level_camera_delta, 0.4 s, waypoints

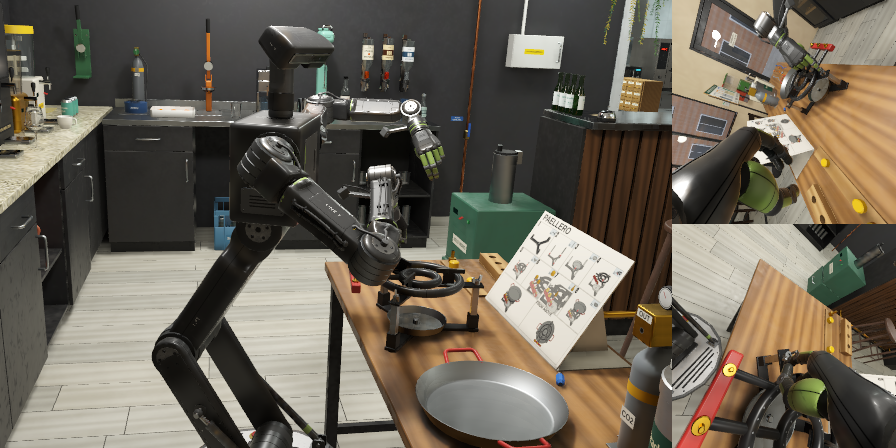R 154 564 1617, 9 94 -32, 24 29 93, 0, tips 33 78 94, 25 109 122, 5 40 64, -10 38 58, -22 38 54. L 317 424 2019, 41 91 -10, 2 10 99, 26, tips 16 -26 125, 24 -67 125, 6 -67 125, -10 -40 66, -21 -39 60. Base. Camera 734, 1 28 96, 100 -5 0

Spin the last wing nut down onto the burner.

R491501519500499500500t500500500i503497500m500500501r500500500l500499501 L500500500500500500499t500501500i500500500m500500501r500499499l500500500 B500500500
